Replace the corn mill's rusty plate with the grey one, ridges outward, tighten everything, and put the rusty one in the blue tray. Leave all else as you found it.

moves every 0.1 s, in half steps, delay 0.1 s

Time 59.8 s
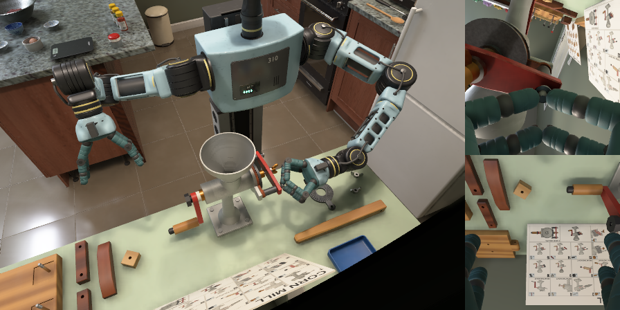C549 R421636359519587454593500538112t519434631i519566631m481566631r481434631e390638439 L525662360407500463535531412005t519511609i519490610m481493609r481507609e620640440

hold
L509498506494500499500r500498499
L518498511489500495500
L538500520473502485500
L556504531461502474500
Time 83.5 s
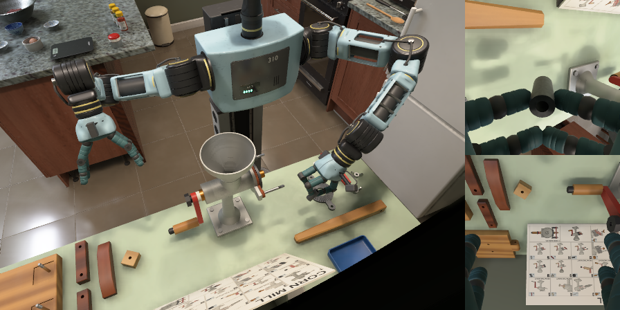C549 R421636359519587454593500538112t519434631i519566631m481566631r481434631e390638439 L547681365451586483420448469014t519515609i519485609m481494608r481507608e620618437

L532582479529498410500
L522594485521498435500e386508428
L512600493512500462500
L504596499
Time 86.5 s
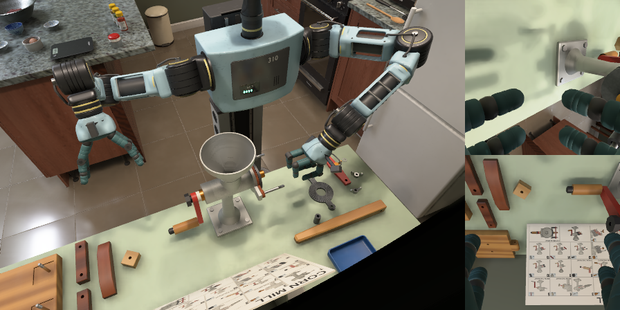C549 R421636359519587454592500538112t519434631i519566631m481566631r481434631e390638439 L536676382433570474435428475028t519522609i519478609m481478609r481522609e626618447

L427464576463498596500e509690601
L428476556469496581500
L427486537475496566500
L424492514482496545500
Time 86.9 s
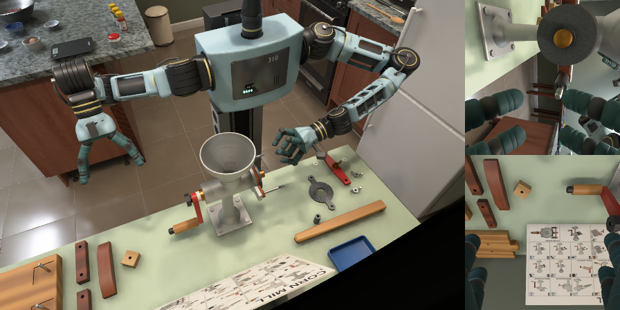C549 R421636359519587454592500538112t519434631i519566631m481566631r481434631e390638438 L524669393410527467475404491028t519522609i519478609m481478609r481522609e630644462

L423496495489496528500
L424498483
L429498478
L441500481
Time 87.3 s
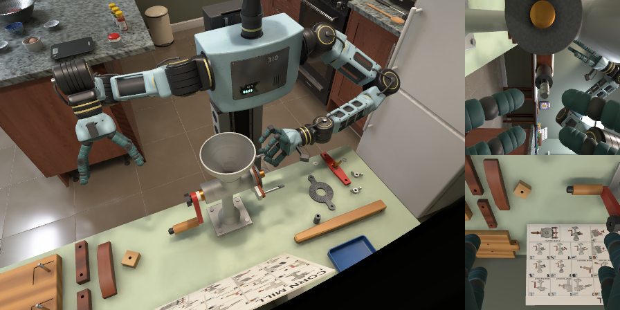C549 R421636359519587454593500538112t519434631i519566631m481566631r481434631e390638438 L511667394407501463499400500028t519522609i519478609m481478609r481522609e623662461

L458500487t500499500i500501500m500501500r500499500
L475500494t500495500i500505500m500505500r500495500
hold
L496500501t500495500i500505500m500505500r500495500
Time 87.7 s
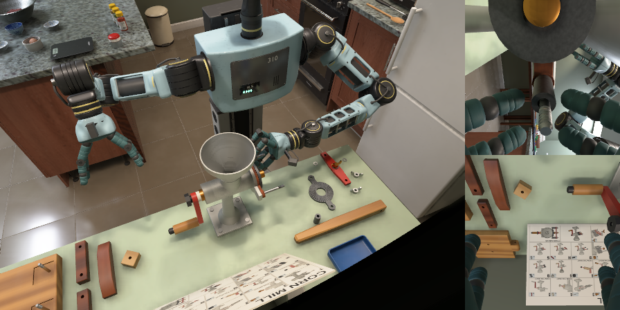C549 R420636359519587454593500538112t519434631i519566631m481566631r481434631e390638438 L503667391407500463500400500025t519521609i519479609m481479609r481521609e618663454

Lt500495500i500505500m500505500r500495500
Lt500495500i500505500m500505500r500495500
Lt500501500i500505500m500505500r500495500
Li500500499m500505500r500495500
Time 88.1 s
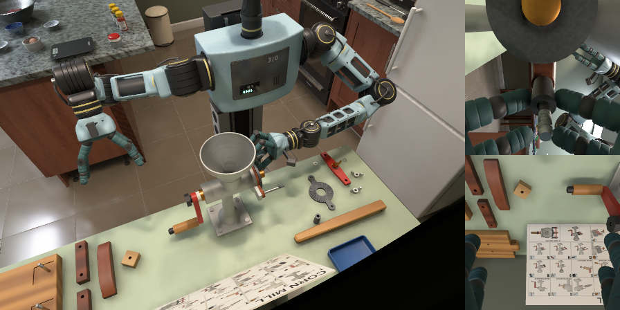C549 R421636359519587454593500538112t519434631i519566631m481566631r481434631e390638439 L502667391407500463500400500015t519516609i519484609m481484609r481516609e618663453

Lt500501499i500499499m500505500r500495500
Lm500505500r500495500
Lm500505500r500495500
Lm500505500r500495500
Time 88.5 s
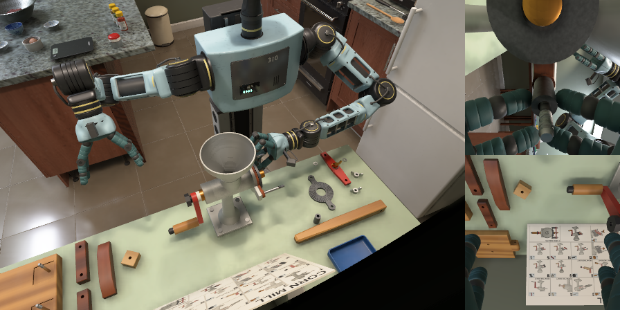C549 R420636359519587454593500538112t519434631i519566631m481566631r481434631e390638438 L502667391407500463500400500017t519517609i519484609m481491609r481509609e618663453

Lt500499499i500502499m500500499r500499499
Lt500497498i500504497m500502497r500498497
Li500504498
Li500504498m500503498
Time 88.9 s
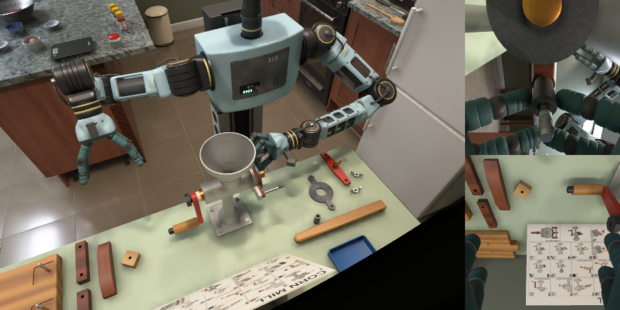C549 R420636359519587454593500538112t519434631i519566631m481566631r481434631e390638438 L502667391407500463500400500016t519517609i519485609m481493609r481507609e618663453

hold
Lr500498499
Li500503499
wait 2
L511498507
L522498512
L545498520
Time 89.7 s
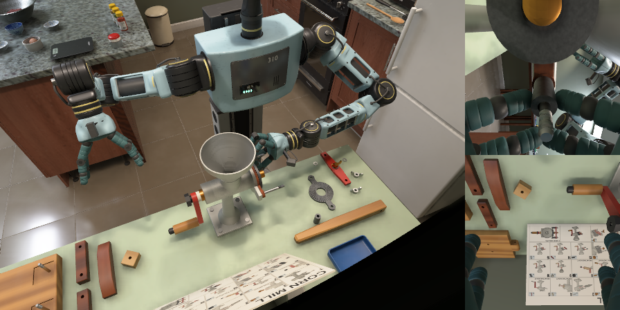C549 R420636359519587454593500538112t519434631i519566631m481566631r481434631e390638439 L502667391407500463500400500014t519516608i519486608m481494608r481507608e618663453

L563500528
L582500533500500498500
L592500538503502495500
L601504542507502479500
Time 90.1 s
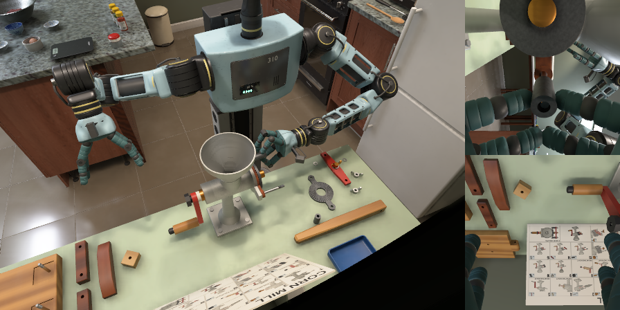C549 R421636359519587454592500538112t519434631i519566631m481566631r481434631e390638439 L511667394407500463500400500014t519516608i519486609m481494608r481507608e622662462

L605508543516502461500
L605512543524502438500e563338543
L603518541533502420500e545346532
L603528534539500405500
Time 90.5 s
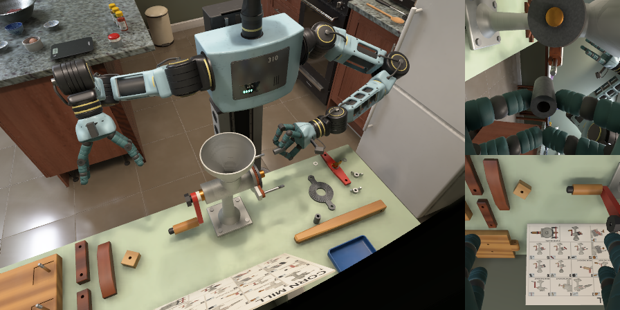C549 R421636359519587454593500538112t519434631i519566631m481566631r481434631e390638439 L526669401408518464483402494014t519516608i519486609m481494608r481507608e632647472

L600544530542498393500
L599556525544496383500
L597562523543496379500
L594564520543496381500
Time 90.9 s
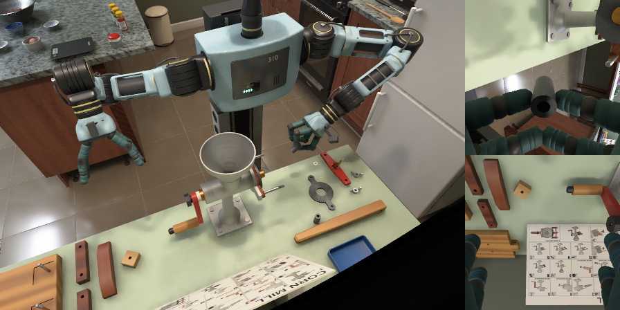C549 R421636359519587454593500538112t519434631i519566631m481566631r481434631e390638439 L541676407430567475438426476014t519516608i519486609m481494608r481507608e635630472

L586568518539498386500e458448364
L570580516532498405500e449464369
L552594513525500428500
L532600510514500454500
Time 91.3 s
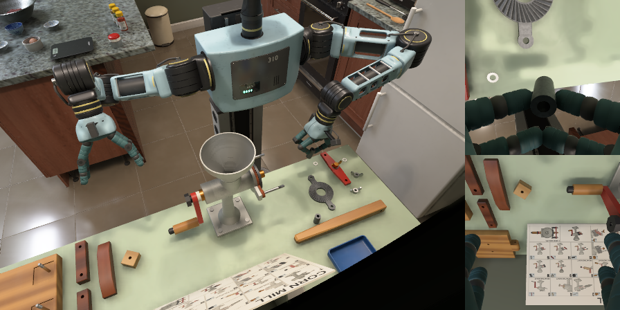C549 R421636359519587454593500538112t519434631i519566631m481566631r481434631e390638439 L555687410480598494409479464014t519516608i519486609m481494608r481507608e630622454

L519600507
L509582504
L503560503t500498500i500504498
L501534504t500499500i500502499m500501500r500499500
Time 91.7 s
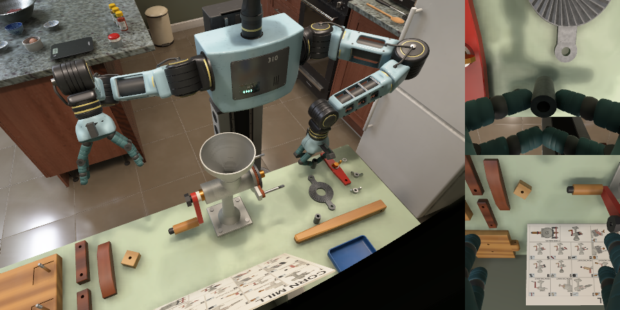C549 R421636359519587454593500538112t519434631i519566631m481566631r481434631e390638439 L560703411499600500407499463014t519516608i519486609m481494608r481507608e625626445

Lt500501500i500499500m500499500r500501500
Lt500503499i500497500m500497500r500503500
L500500502500500500500t500505500i500495500m500495500r500505500
Lt500507500i500492500m500487500r500513500
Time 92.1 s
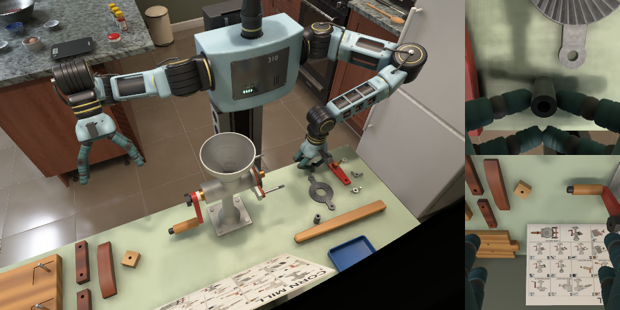C549 R420636359519587454593500538112t519434631i519566631m481566631r481434631e390638439 L560707412500600500407500464017t519517608i519484609m481492608r481508608e625628444

Lt500504501i500495500m500487501r500512501
Lt500501500
L501500502t500499500r500505500
Lt500499500
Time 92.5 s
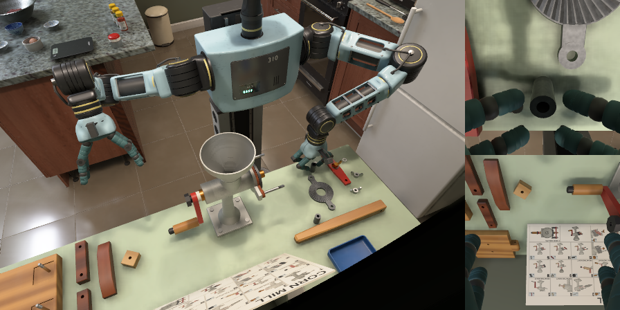C549 R420636359519587454593500538112t519434631i519566631m481566631r481434631e390638439 L560707412500600500407500463029t519523609i519478609m481480609r481520609e625628444

hold
hold
L501482502t500501500i500498500m500498500r500502500
L501464502
L498434500499500504500
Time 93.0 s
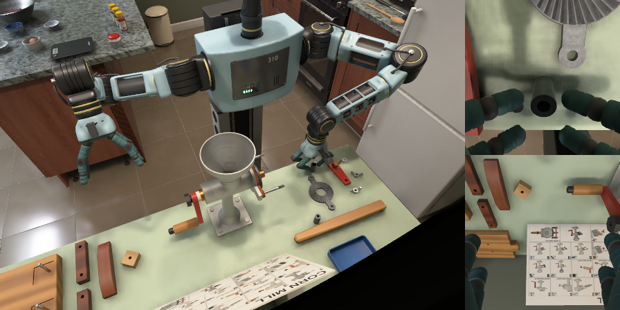C549 R421636359519587454593500538112t519434631i519566631m481566631r481434631e390638439 L560706412500600500407500463029t519522609i519477609m481477609r481523609e625628444

L495416497496500509500t500502500i500499500m500499500
L483406485489500526500m500499500r500501500
L471406474482500547500
L457412460473500572500
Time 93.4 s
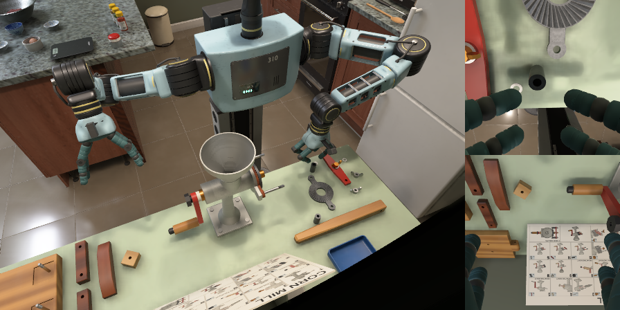C549 R420636359519587454593500538112t519434631i519566631m481566631r481434631e390638439 L558694410493600497407492463032t519524609i519476609m481476609r481524609e627623447

L445418449467500591500e541526599
L439422441460500601500e531538597
L433424438456500608500e521548582
L430428435455498610500
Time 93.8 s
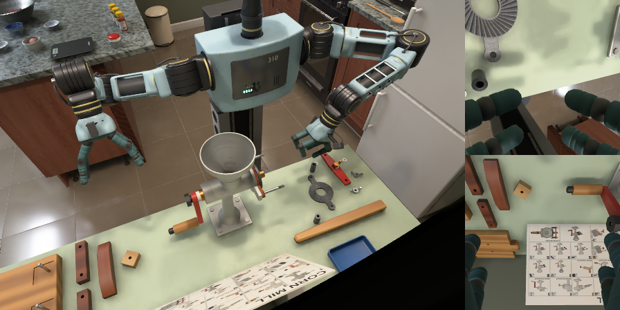C549 R421636359519587454592500538112t519434631i519566631m481566631r481434631e390638439 L549682404456588484418453468033t519525609i519476609m481476609r481524609e632626461

L425438429455496610500
L418452425456496608500
L410466423459494603500
L411480430466492586500
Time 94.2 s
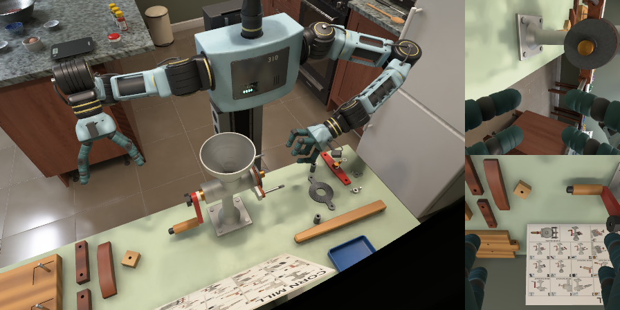C549 R421636359519587454593500538112t519434631i519566631m481566631r481434631e390638439 L534670392413538469464408487033t519525609i519476609m481476609r481525609e633637466

L412488439475492566500
L415494452483492541500
L417498462
L423498470495496511500
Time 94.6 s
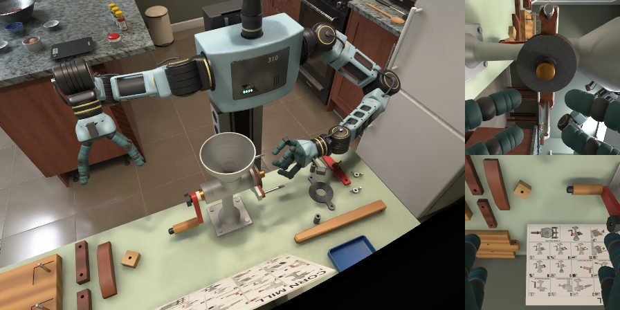C549 R421636359519587454593500538112t519434631i519566631m481566631r481434631e390638439 L520667382407503465497400499033t519525609i519476609m481476609r481525609e623660460

L432500474
L449500481
L464500489t500495500i500505500m500505500r500495500
L479500495
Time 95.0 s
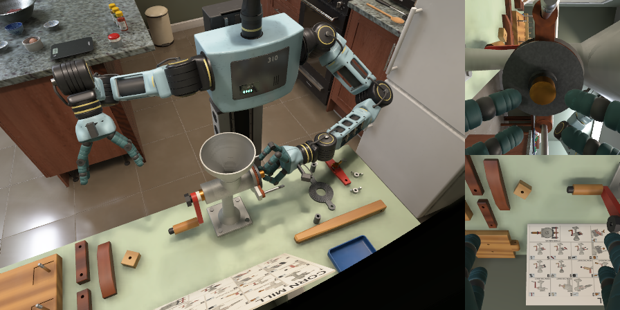C549 R420636359519587454593500538112t519434631i519566631m481566631r481434631e390638439 L510667377407500464500400500032t519524609i519476609m481476609r481524609e616665453

Lt500495500i500505500m500505500r500495500
Lt500495500i500505500m500505500r500495500
Lt500495500i500505500m500505500r500495500
Lt500501500i500505500m500505500r500495500
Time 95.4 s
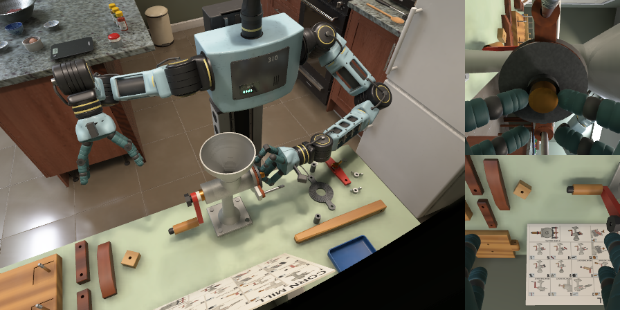C549 R421636359519587454593500538112t519434631i519566631m481566631r481434631e390638439 L508667377407500463500400500020t519518609i519482609m481482609r481518609e614666450

Lt500501500i500499500m500505500r500495500
Li500499499m500505500r500495500
Lm500505500r500495500
Lm500505500r500495500
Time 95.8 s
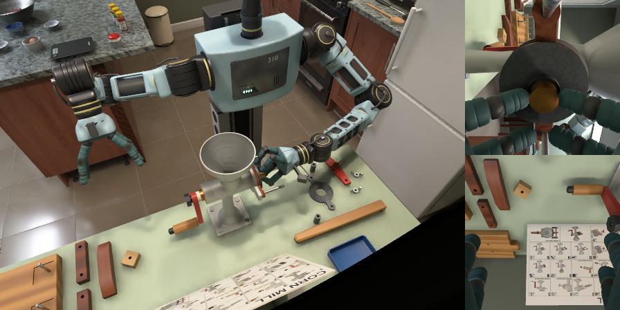C549 R421636359519587454593500538112t519434631i519566631m481566631r481434631e390638439 L508667377407500463500400500021t519519609i519482609m481487609r481513609e614666450

Lm500505500r500495500
Lm500505500r500495500
Lm500503500r500497500
Lt500498499i500503499m500501499r500499499
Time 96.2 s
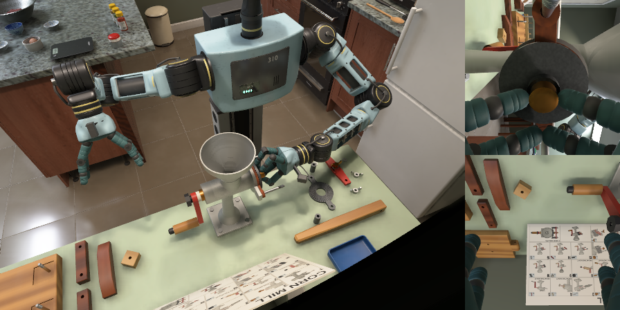C549 R420636359519587454593500538112t519434631i519566631m481566631r481434631e390638439 L508667377407500463500400500021t519519609i519482609m481493609r481507609e614666450

Lt500497498i500505498m500502497r500498497
Li500504498
Lt500497499i500504498m500503498r500497498
Lt500497499m500503498
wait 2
L511500507
L522500512
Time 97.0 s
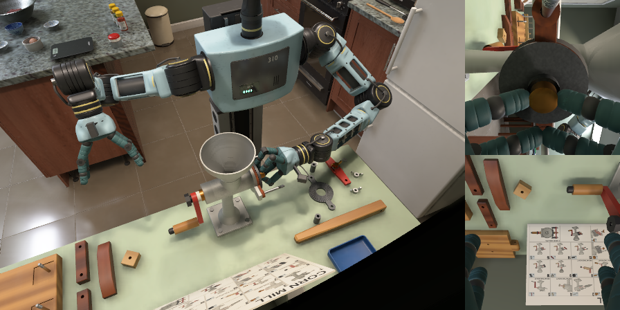C549 R420636359519587454593500538112t519434631i519566631m481566631r481434631e390638439 L508667377407500463500400500018t519518609i519483609m481494608r481506608e614666450

L543500519
L560500525
L574498533503500495500
L579500539505500487500
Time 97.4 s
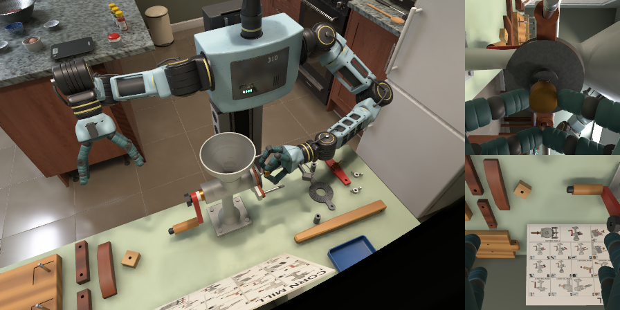C549 R420636359519587454592500538112t519434631i519566631m481566631r481434631e390638439 L513667379407500463500400500018t519517609i519483609m481494608r481506608e617665455

L573504545513502464500
L563510551523502444500
L552518556530502421500e560296476
L545530557539500405500e534282457
